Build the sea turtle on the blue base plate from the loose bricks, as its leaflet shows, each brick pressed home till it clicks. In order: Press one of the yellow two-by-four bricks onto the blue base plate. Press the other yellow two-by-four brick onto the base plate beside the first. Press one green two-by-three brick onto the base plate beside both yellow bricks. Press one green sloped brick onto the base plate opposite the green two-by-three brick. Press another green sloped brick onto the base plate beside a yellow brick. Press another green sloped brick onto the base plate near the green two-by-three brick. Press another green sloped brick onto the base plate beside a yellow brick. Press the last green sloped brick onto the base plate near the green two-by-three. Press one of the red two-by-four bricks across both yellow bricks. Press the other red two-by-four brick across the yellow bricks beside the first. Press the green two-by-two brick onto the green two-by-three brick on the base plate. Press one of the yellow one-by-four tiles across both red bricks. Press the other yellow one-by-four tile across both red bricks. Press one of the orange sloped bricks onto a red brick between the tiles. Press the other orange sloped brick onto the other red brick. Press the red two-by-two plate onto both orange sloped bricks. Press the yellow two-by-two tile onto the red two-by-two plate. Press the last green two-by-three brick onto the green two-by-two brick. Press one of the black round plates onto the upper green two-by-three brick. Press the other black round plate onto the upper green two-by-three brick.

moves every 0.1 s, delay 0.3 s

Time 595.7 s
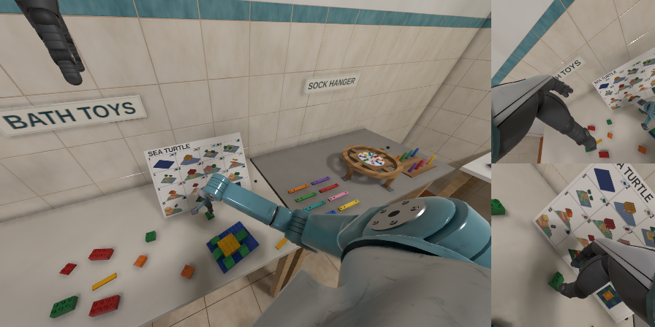C537 R458641357500600499442500581028t515517624i515577625m507544574e539604309 L437508316500600500563500423096t515512623i521394624m504394625e420503248

R500518500
R500512500t500503500i500497500
R500507500i500498500
R500503500t500507499i500494499m500500499
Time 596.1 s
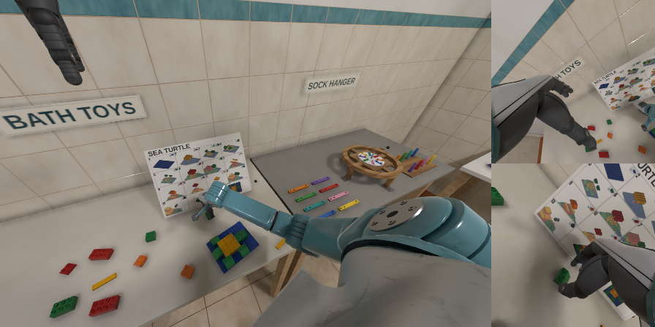C537 R458649357500600500444500583028t515517624i515577625m507544574e539606307 L437508316500600500563500423096t515512623i521394624m504394625e420503248

Rt499500500i500499500m500500501
Rt500505499i501495499m500499500
Rt500500501i500500501m500500501
Rt500503500i500497500
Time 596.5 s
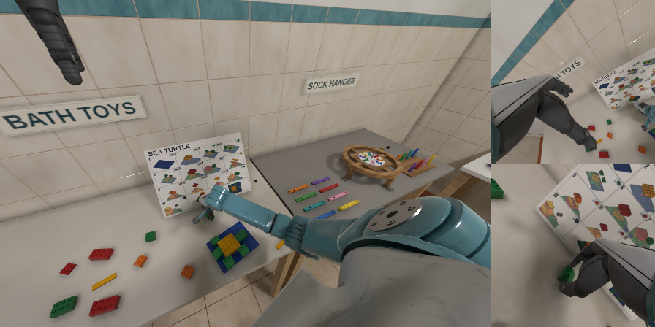C537 R458652357500600500444500583023t515521624i515574625m507544574e538606306 L437508316500600500563500423096t515512623i521394624m504394625e420503248

Rt500503501i500497501
Rt500504500i500495500
Rt500504500i500495500
Rt500503499i500497499
Rt501508498i501492498m500500498
Rt501514496i502487496m500500497
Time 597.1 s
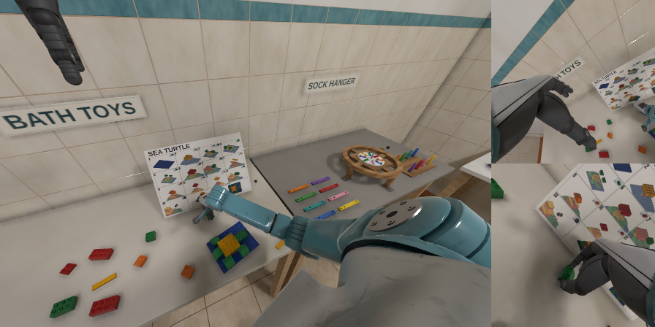C537 R458652357500600500444500583017t515525625i515569626m507544574e539606306 L437508316500600500563500423096t515512623i521394624m504394625e420503249

Rt501514496i502486496m500500497
Rt501514496m500500497
Rm500500497
Rt501514497m500500497
Rm500500497
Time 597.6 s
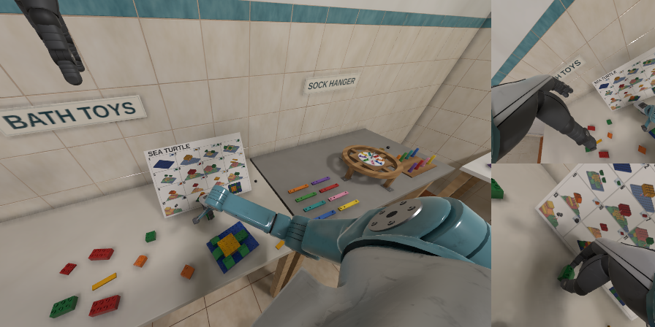C537 R458652357500600500444500583014t515526624i516568625m507544571e538606306 L437508316500600500563500423096t515512623i521394624m504394625e420503248

R501498499501499500500
R503493498501496500500m500500497
R507490495500488500500
R511491491499478500500m500500497
